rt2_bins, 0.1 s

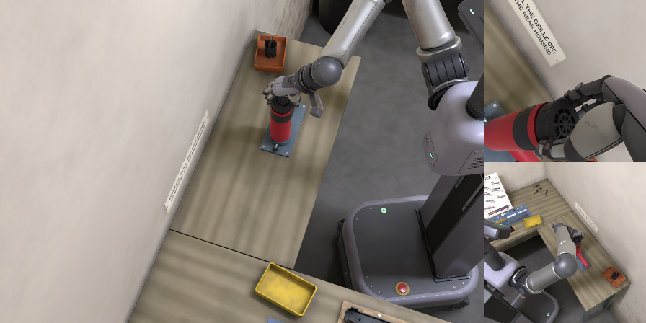R 465 -174 193, -4 -9 -100, 93 -36 0, 50, tips 11 10 105, 18 71 107, 4 73 105, -11 71 102. Camera 627 664 1480, -3 -47 -88, -99 11 -3

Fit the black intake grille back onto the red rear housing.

0 129 128 127 128 128 130 146 128 128 128 128 128 128 128 128 128 128 128 128
